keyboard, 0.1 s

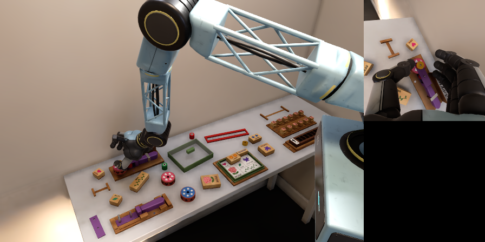R -260 798 862, -63 70 34, 4 -40 91, 47, tips 0 -36 176, 30 34 178, 0 34 178, -30 34 178. Base. Camera 915, 0 59 81, 100 0 0

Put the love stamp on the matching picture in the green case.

> a23 f4 s3 e2
